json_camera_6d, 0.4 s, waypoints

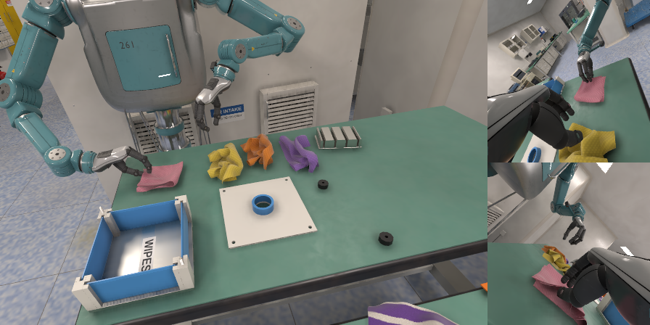R -304 25 830, 69 53 49, 71 -64 -31, 11, tips 16 33 124, 20 58 126, 4 60 126. L -103 -118 829, 3 86 52, 63 -42 65, 32, tips 15 -23 124, 21 -70 125, 4 -70 125. Base. Camera 503, -8 -81 -57
{"right": {"position": [-0.304, 0.025, 0.830], "rotation": [-0.151, -0.557, 0.817, 0.706, -0.639, -0.305], "gripper": 0.011, "thumb": [0.016, 0.033, 0.124], "index": [0.020, 0.058, 0.126], "middle": [0.004, 0.060, 0.126]}, "left": {"position": [-0.103, -0.118, 0.829], "rotation": [-0.773, -0.306, 0.555, 0.633, -0.418, 0.651], "gripper": 0.032, "thumb": [0.015, -0.023, 0.124], "index": [0.021, -0.070, 0.125], "middle": [0.004, -0.070, 0.125]}, "base": [0.000, 0.000, 0.000]}

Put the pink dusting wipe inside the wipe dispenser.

{"right": {"position": [-0.381, 0.017, 0.794], "rotation": [-0.150, -0.559, 0.815, 0.702, -0.641, -0.311], "gripper": 0.027, "thumb": [0.016, 0.026, 0.124], "index": [0.021, 0.068, 0.125], "middle": [0.004, 0.066, 0.125]}, "left": {"position": [-0.103, -0.119, 0.829], "rotation": [-0.773, -0.306, 0.555, 0.633, -0.418, 0.651], "gripper": 0.031, "thumb": [0.015, -0.023, 0.124], "index": [0.021, -0.070, 0.125], "middle": [0.004, -0.070, 0.125]}, "base": [0.000, 0.000, 0.000]}
